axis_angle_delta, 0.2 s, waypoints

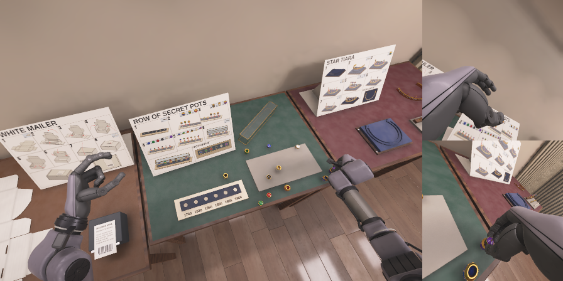R 367 -664 42, 0 0 -100, 50 -86 0, 13, tips 15 33 124, 22 62 125, 5 59 125, -12 43 56, -28 40 51. L 482 169 407, 43 -90 -13, -88 -38 -28, 48, tips 15 -15 124, 23 -78 125, 5 -78 125, -11 -40 66, -27 -38 59. Base. Head -17 60. Camera 223 -20 877, 47 -15 -87, -30 -96 0

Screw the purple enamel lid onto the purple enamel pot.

right position: 0.0 0.0 -0.3; rotation: -0.91 -0.40 -0.11 0.1; gripper: 0.0; thumb: 0.2 0.6 -0.2; index: 0.0 -0.5 -0.1; middle: 0.0 -0.2 -0.1; ring: 0.0 0.0 0.0; little: 0.0 0.0 0.0
left position: 0.0 0.0 0.0; gripper: 4.9; thumb: 0.0 0.0 0.0; index: 0.0 0.0 0.0; middle: 0.0 0.0 0.0; ring: 0.0 -0.1 0.0; little: 0.0 0.0 -0.1
